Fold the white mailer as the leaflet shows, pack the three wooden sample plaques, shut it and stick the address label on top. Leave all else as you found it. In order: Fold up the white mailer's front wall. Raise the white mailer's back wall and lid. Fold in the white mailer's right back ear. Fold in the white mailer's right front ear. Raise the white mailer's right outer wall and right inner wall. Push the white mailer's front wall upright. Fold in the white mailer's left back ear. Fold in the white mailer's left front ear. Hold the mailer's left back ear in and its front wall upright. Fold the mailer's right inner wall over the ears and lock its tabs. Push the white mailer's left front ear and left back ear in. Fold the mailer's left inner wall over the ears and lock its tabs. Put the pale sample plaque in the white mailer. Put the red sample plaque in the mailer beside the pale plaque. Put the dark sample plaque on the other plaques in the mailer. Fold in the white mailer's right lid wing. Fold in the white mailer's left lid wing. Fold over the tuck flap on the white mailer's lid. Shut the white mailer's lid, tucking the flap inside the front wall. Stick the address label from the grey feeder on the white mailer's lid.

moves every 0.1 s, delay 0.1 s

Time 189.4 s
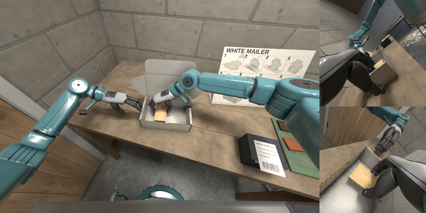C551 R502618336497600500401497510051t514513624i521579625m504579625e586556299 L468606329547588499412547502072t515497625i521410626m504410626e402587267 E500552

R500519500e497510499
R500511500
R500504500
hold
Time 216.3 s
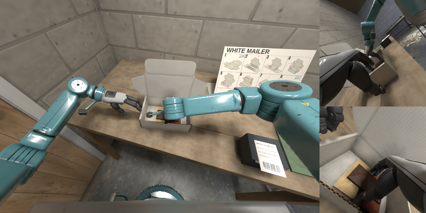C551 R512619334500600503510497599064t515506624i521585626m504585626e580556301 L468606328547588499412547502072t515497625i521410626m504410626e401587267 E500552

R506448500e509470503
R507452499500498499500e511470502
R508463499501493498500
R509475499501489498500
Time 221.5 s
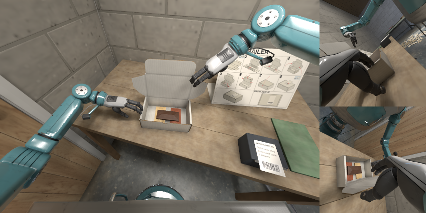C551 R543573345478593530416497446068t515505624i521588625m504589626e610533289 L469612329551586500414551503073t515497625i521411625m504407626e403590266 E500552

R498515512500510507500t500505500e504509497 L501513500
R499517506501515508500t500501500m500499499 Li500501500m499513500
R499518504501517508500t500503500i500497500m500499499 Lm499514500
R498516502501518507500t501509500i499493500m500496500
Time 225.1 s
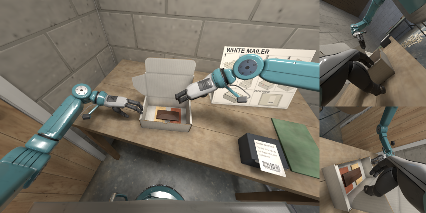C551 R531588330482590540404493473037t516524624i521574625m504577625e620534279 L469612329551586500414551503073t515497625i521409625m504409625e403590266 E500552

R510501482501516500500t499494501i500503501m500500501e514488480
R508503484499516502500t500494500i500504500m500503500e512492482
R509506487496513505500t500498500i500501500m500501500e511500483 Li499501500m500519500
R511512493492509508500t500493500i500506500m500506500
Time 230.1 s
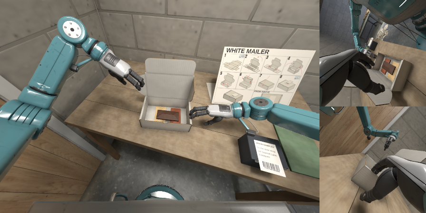C551 R547612321451586510415450515074t515503624i521590625m504592625e628556261 L473573340525594525415508552066t515494625i521413626m504413625e411564293 E500552

Rm499488501 L507491524507515503500t500502500
Rm499487501 L510499531502515502500i500499500m500499500
L513506532499512500500t500500499i500500499m501500500
L512512526499504498500t500499500i500500499m500501500
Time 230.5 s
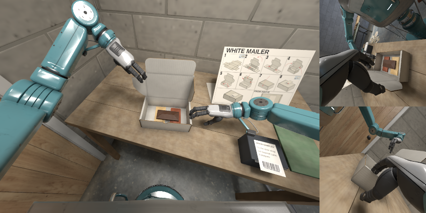C551 R547612321451586510415450515074t515503624i521590625m504592625e628556261 L476571350528593525427504568069t515495625i521411626m504411625e419556299 E500552

L509515518499496496500i500501500
L505518511499488494500t500499500
Rm499487500 L503519506499484493500t500499500i500502501
Rm499486500 L502518503500483493500t500493500i500506500m500502500
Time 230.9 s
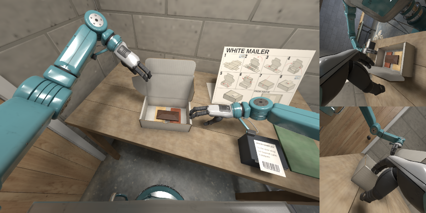C551 R547612321451586510415450515073t515503624i521590625m504592625e628556261 L479577356532591526422510562066t515494624i521412625m504412625e426555301 E500552

L502514501500482493500t500497500i500503500m500504500
Ri500497500 L501510498500482494500t500492500i500504500
Ri500498500 L500507496500481496500t501485498i500509499m500507499e477521482
L500506495500481497500t502482498i500511499m500507499
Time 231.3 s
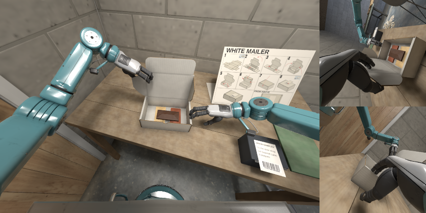C551 R547612321451586510415450515073t515503624i521590625m504591625e628557261 L480582356531588536409517537053t514485624i521420625m504415625e416569293 E500552

L501506494500481497500t502484498i500510499m500509499
L503506492500481497500t502495500i500502500m500505500
L505508488500483498500t501497500i500502500m499506500
L508511484500487498500t501503501i500498500m499503500
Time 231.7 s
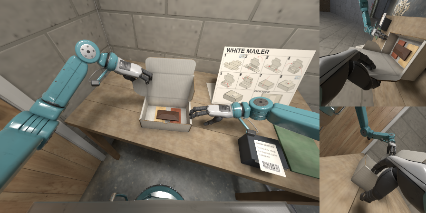C551 R547612321451586510415450515073t515503624i521590625m504591625e628556261 L480583353525587543403520515035t514474623i521428625m505421625e410574287 E500552

L513514481499494500500t501509502i500494501m499498501
Ri500499501m500486500 L519514480500504504500t501512501i500492501m500495501
L523513483500512507500t502507501i500495501m500497501
L526512487500516507500t503505500i500497500m500498500
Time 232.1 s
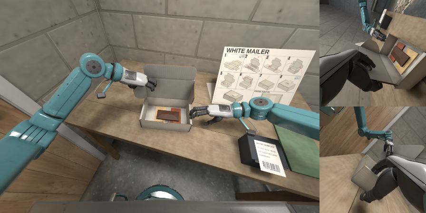C551 R547612321451586510415450515073t515503624i521590626m504591625e628556261 L486587345521587544402518511051t513487624i521421626m504420625e408579282 E500552

Rm499486500 L529511493499517505500i500498500m500498500
L530509500499518502500t504498500i500498500
Ri499499500 L528506507498519500500t502495500i500502500m500502500
L521502513497518498500t500488500i500507499m500504499
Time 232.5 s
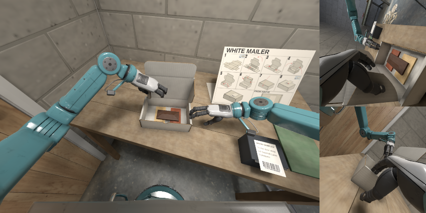C551 R547612321451586510415450515073t515503624i521590626m504591625e628556261 L498591343527589537408512538060t517494624i521419626m504419626e419576289 E500552

Ri500499499 L515500517497516497500t499480499i500511499m500506499
L509499519497511495500t498496500i500497500m500498500
Rm500485500 L506499517498507495500t497503500
L503500511499503497500t496508500
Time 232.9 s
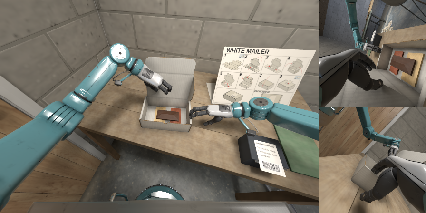C551 R547612321451586510415450515074t515503624i521591625m504592625e628556261 L502591348537588528416519551044t517482624i521423625m504421625e427572294 E500552

Lt496507500
hold
Lt496506500
L499501502
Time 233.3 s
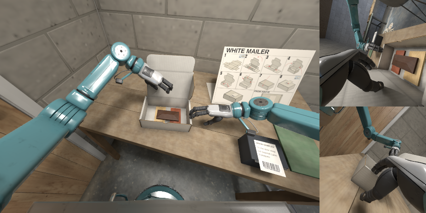C551 R547612321451586511415450515073t515503624i521591625m504591625e628556261 L503590349539588527418521553052t516486624i521419625m504419625e430571296 E500552

Ri500499501 L495502492502496503500
Rm499484500 L489502480503492507500
L482500475503493507500
L478497479502496505500t499500500i500502500m500502500
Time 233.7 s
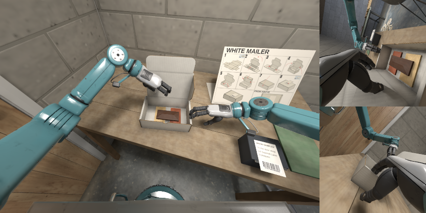C551 R547612321451586510415450515073t515503624i521591626m504591625e628556261 L500590344532589532413514547056t514490624i521419625m504419625e425573293 E500552

L476495485501501503500t501497500m500501500
L475494490500504502500t502486499i500508499m500504499
L477495491500502501500t503473495i499516497m500508498
Ri500499500 L481497489500497501500t503467492i499520496m500511498
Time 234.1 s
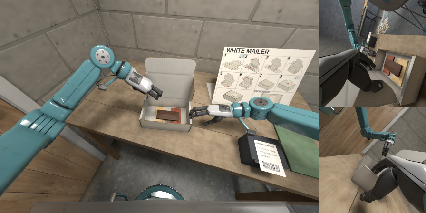C551 R547612320451586510415450515074t515503624i521591626m504591625e628556261 L488588337528590535413509548036t515477623i521428624m504423624e412574288 E500552

Rm499484499 L484499486500491501500t502482496i500511498m500506499
L487499486501485501500t500504502i500497502m500501501
L490499486500483500500t498526506i501482504m500491502
Rm500484500 L493497488498483499500t498517505i501491503m500499502
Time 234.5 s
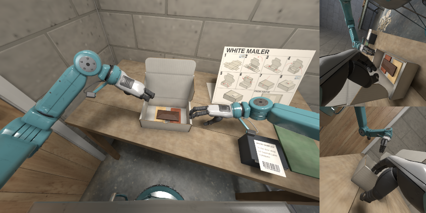C551 R547612320451586510415450515073t515503624i521590626m504591625e628557261 L483587331521589539406507534018t516465621i521435624m504429624e406576282 E500552

L496493493495484498500t499514502i500491501m500496501
L499490498492485498500t500511500i500491500m500493500
L501488501491485497500
L502487502490485497500
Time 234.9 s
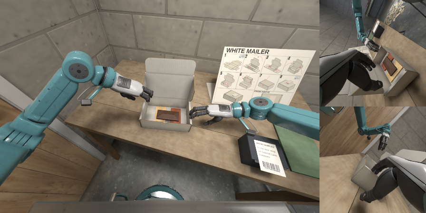C551 R547612321451586510415450515073t515503624i521591626m504591625e628556261 L481584328515592536401512510049t515485624i521420626m504421625e401576279 E500552

Rm499483500 L502487502490485497500
L503487501490486496500
Ri501499499 L503487501490486496500
L502487502490485496500
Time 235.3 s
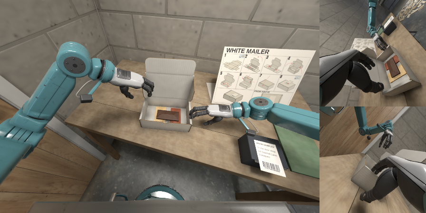C551 R547612321451586510415450515073t515503624i521591625m504591625e628556261 L482578328513596526402517487056t515489624i521417626m504417625e403575281 E500552

L502487502490485497500
L502487502490485497500
Ri500500501 L502487502490486496500
L502488502490486496500
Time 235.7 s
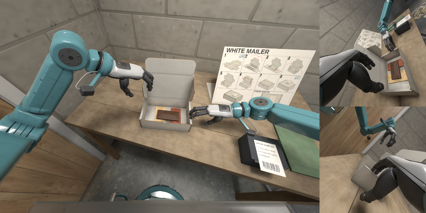C551 R547612321451586510415450515073t515503624i522590625m504591625e628556261 L483572327514598515409518463056t515489624i521417626m504417625e405573284 E500552

Ri499499501 L501492502493490498500
hold
hold
hold
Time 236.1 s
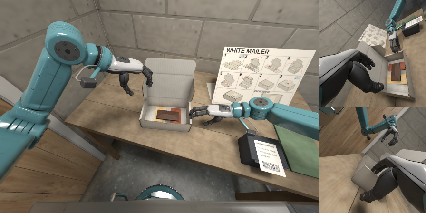C551 R547612321451586510415450515073t515503624i521591626m504591625e628556261 L483569327515598509414517452056t515489624i521417626m504417625e406571286 E500552

hold
hold
Rm500482499 L501501502
L501501503
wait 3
L506495505499492500500
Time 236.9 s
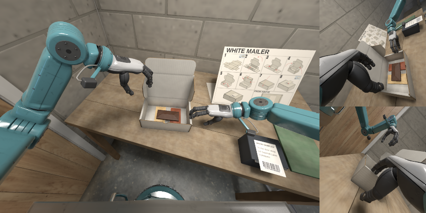C551 R547612321451586510415450515073t515503624i521591626m504591625e628556261 L483569328515598509414517452056t515489624i521417626m504417625e406571286 E500552

L511490509499484500500i500501500
L514487510500480500500
L514487510500480500500t500499500m500501500
L514486510500480500500
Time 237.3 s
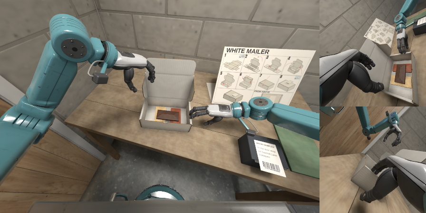C551 R547612321451586510415450515073t515503624i521590626m504591625e628556261 L486566330513599511424517437056t515489624i521418626m504417625e410568290 E500552

L514486511500480500500
Ri500500499 L514487511501481500500i500501500m500501500
L514487511501481500500i500500499
L514487511500481500500t500495500i500503500m500502500
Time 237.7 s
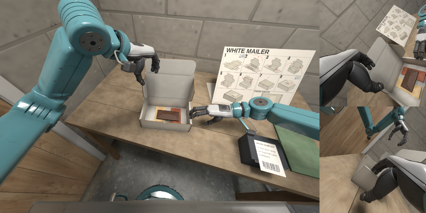C551 R547612321451586510415450515073t515503624i521590625m504591625e628556261 L492559334510599514445517418054t515488624i521418626m504418625e419563296 E500552

Rm500483500 L515486513500481500500t500498500i500502500e525477513
L515486520501481500500t500495500i500504500m500502500e522471512
Ri500500501 L516484530501482500500t500499500i500502500m500502500e519464511
Rm499482500 L517483540502484500500t500495500i500503500e518457509
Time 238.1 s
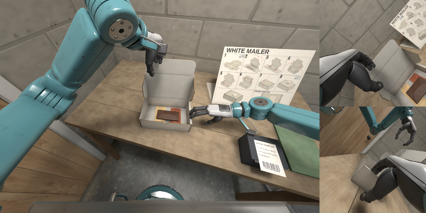C551 R547612321451586511415450515073t515503624i521591625m504591625e628556261 L498553340506598517471518406049t515485624i521421625m504420625e429554302 E500552

Ri500499501 L516483545503485500500t500501500i500501500e517455506
L510489531t500501500i500499500e511470503
L504496513501497499500i500499500
hold
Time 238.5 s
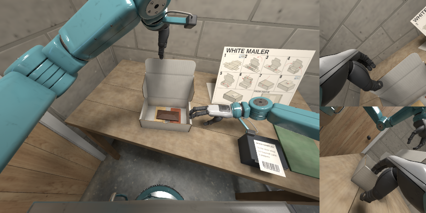C551 R547612321451586510415450515074t515503624i521591626m504591625e628557261 L503546355502598520490520403046t515484624i521423625m504422625e437537305 E500552

hold
hold
L500509502t500499500i500501500e495500500
L500516502t500492499i500505499m500503499e491499499
